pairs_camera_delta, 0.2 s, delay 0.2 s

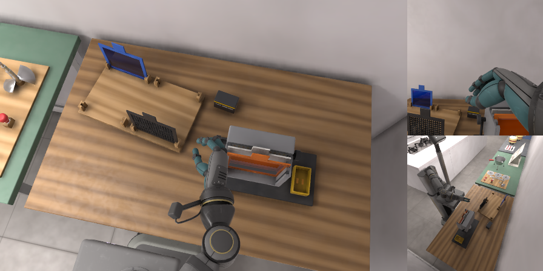R -9 26 667, -46 -40 80, 53 -84 -11, 10, tips 13 28 104, 18 51 106, 3 51 105. Base. Camera 923, 0 -35 -94

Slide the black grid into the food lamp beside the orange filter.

position x=-18 y=-7 z=+6 rotation rx=-6.7 ry=+1.0 rz=-4.9 grip=+1 thumb thumb_x=+0 thumb_y=-1 thumb_z=+0 index index_x=+0 index_y=+0 index_z=+0 middle middle_x=+0 middle_y=+1 middle_z=+0
